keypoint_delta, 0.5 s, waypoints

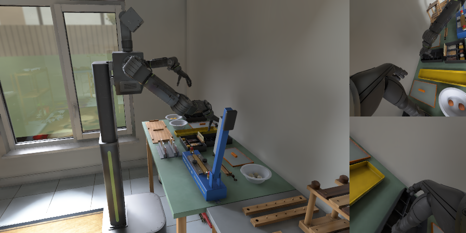R 269 577 1433, 0 100 1, 97 0 24, 78, tips 13 -6 104, 20 85 105, 5 85 105, -8 33 56, -18 33 50. L 61 316 1687, 0 100 0, -90 0 43, 81, tips 13 10 103, 18 -89 104, 3 -90 105, -11 -90 102, -24 -88 86. Base. Camera 652, -1 32 95, 100 2 0

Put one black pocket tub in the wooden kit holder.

R498502471497500498506500499t500500500i500500499m500500499r500501499l501500500 B500500500
